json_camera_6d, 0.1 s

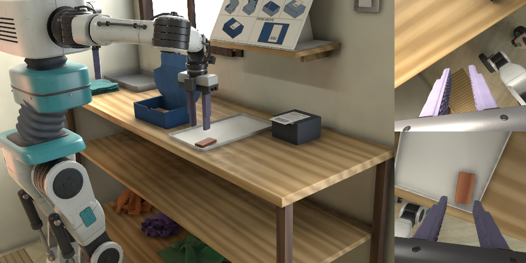R 8 -24 1489, 5 94 34, 75 20 -64, 47. L -403 -229 1879, 4 95 32, 19 30 -93, 32. Base. Camera 1350, -6 -94 -33
{"right": {"position": [0.008, -0.024, 1.489], "rotation": [0.665, -0.286, 0.690, 0.745, 0.196, -0.637], "gripper": 0.047}, "left": {"position": [-0.403, -0.229, 1.879], "rotation": [0.981, -0.093, 0.169, 0.190, 0.304, -0.933], "gripper": 0.032}, "base": [0.000, 0.000, 0.000]}

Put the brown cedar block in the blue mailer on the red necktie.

{"right": {"position": [0.009, -0.024, 1.489], "rotation": [0.664, -0.285, 0.692, 0.746, 0.187, -0.639], "gripper": 0.047}, "left": {"position": [-0.403, -0.229, 1.880], "rotation": [0.981, -0.093, 0.169, 0.190, 0.304, -0.933], "gripper": 0.032}, "base": [0.000, 0.000, 0.000]}
